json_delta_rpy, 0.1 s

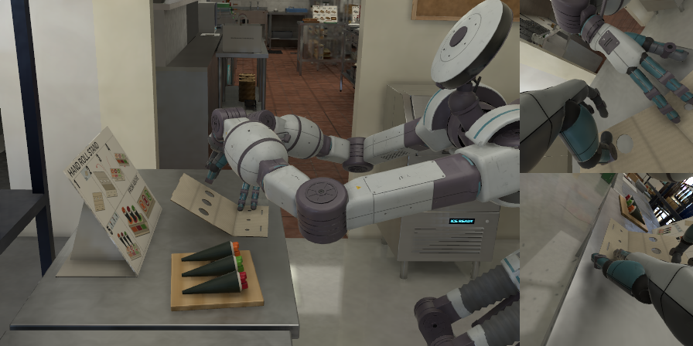R 728 -264 -7, 8 -10 -99, 17 98 -9, 59, tips 89 108 107, 47 181 114, 9 195 119. L 862 -164 87, 41 1 -91, 0 100 1, 17, tips 24 -33 133, 31 -84 137, 9 -55 84. Base. Camera 673 1485 660, 2 -95 -31, -100 -3 2

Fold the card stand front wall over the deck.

{"right": {"grip": 0.37}, "left": {"position": {"x": 12.6, "y": -5.2, "z": 8.5}, "rotation": {"roll": -0.2, "pitch": 1.4, "yaw": -0.1}, "grip": 0.23, "index": {"index_x": -0.7, "index_y": -1.3, "index_z": 0.0}, "middle": {"middle_x": 0.0, "middle_y": 0.6, "middle_z": 2.2}}}
